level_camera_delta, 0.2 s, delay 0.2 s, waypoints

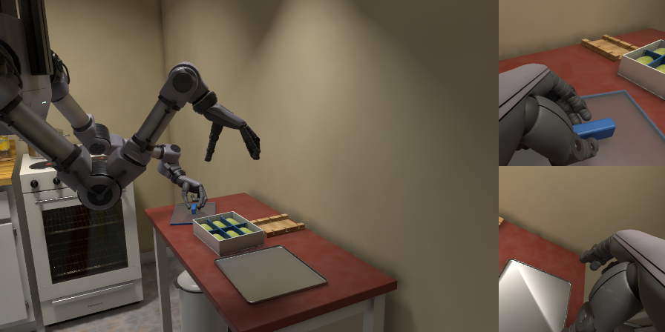R -51 216 1026, 1 100 -1, 98 0 19, 96, tips 15 -12 123, 26 105 124, 5 106 125, -16 106 122, -40 102 103. L -229 520 1535, 8 77 -64, -100 4 -7, 22, tips 15 -27 124, 22 -65 126, 5 -65 125, -11 -40 66, -27 -38 60. Base. Camera 553, -1 23 97, 100 2 0

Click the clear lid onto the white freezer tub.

L499503501500500500487t500494500i499508500m500508500r500500501l500500500 B500499500
